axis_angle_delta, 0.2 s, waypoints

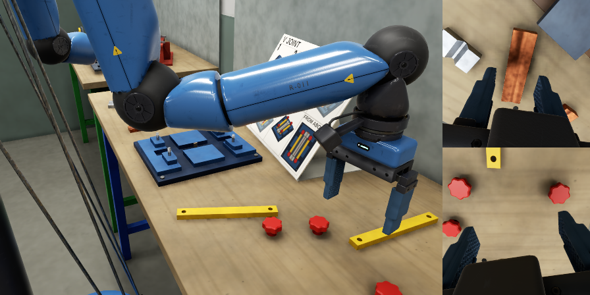R 374 -483 981, 0 0 -100, 0 -100 0, 94. L 422 346 894, 0 0 -100, 34 -94 0, 46. Base. Camera -58 -713 1303, 53 72 -45, 81 -59 1

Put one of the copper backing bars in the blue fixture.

right position: 0.0 0.0 0.0
left position: 0.0 0.1 -2.2
base: 0.0 0.1 0.0
